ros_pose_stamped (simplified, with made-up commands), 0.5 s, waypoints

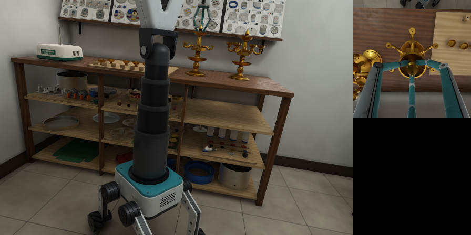R 323 -600 1082, 0 0 -100, 99 15 0, 23, tips 0 -18 199, 16 9 199, -16 9 199. Base. Camera -734 568 1016, 68 -66 -33, -67 -74 10
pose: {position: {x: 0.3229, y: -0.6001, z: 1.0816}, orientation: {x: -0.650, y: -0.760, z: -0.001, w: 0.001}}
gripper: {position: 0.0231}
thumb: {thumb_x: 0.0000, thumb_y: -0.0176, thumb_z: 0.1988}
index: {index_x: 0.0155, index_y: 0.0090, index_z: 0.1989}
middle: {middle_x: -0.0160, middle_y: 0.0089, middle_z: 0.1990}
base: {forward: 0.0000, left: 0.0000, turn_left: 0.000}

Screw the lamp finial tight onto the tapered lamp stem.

pose: {position: {x: 0.3229, y: -0.6007, z: 1.0822}, orientation: {x: -0.423, y: -0.906, z: -0.001, w: 0.001}}
gripper: {position: 0.0323}
thumb: {thumb_x: 0.0000, thumb_y: -0.0244, thumb_z: 0.1991}
index: {index_x: 0.0212, index_y: 0.0122, index_z: 0.1993}
middle: {middle_x: -0.0214, middle_y: 0.0120, middle_z: 0.1993}
base: {forward: -0.0001, left: 0.0000, turn_left: 0.000}
